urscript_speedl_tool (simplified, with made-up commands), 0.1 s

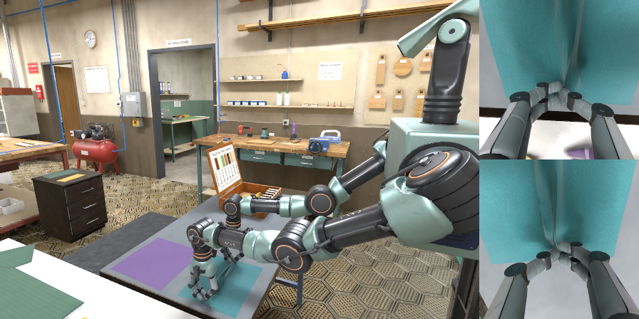R -28 640 927, -2 100 0, -90 -1 43, 0, tips 0 -8 143, 12 6 145, -12 6 145. L -119 642 733, -1 100 1, 90 1 -43, 0, tips 0 8 143, 12 -5 145, -12 -5 145. Base. Camera 1458, 0 24 97, 100 0 0

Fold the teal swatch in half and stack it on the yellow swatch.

right: speedl(in_tool([0.000, 0.000, 0.000, 0.00, 0.00, 0.00]), a=5)
right: rq_move(255)
right: set_thumb([0.000, 0.000, 0.000])
right: set_index([0.000, 0.000, 0.000])
right: set_middle([0.000, 0.000, 0.000])
left: speedl(in_tool([0.000, 0.000, 0.000, 0.00, 0.00, 0.00]), a=5)
left: rq_move(255)
left: set_thumb([0.000, 0.000, 0.000])
left: set_index([0.000, 0.000, 0.000])
left: set_middle([0.000, 0.000, 0.000])
set_base([0.000, 0.000, 0.00])
